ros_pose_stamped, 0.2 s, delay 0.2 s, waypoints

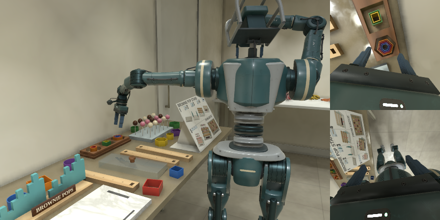R 288 2 502, 0 0 -100, 0 -100 0, 110. L 178 754 118, -15 15 -98, 69 72 0, 75. Base. Camera -1171 66 527, 94 27 -21, 27 -96 -2
right_pose: {position: {x: 0.2882, y: 0.0025, z: 0.5017}, orientation: {x: -1.000, y: 0.000, z: 0.000, w: 0.000}}
right_gripper: {position: 0.1100}
left_pose: {position: {x: 0.1779, y: 0.7544, z: 0.1175}, orientation: {x: -0.370, y: -0.923, z: -0.041, w: 0.099}}
left_gripper: {position: 0.0748}
base: {forward: 0.0000, left: 0.0000, turn_left: 0.000}

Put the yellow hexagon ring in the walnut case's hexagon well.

right_pose: {position: {x: 0.2884, y: 0.0023, z: 0.5008}, orientation: {x: -1.000, y: 0.000, z: 0.000, w: 0.000}}
left_pose: {position: {x: 0.1822, y: 0.7020, z: 0.1885}, orientation: {x: -0.407, y: -0.909, z: -0.037, w: 0.078}}
left_gripper: {position: 0.0781}
base: {forward: 0.0002, left: 0.0003, turn_left: 0.000}
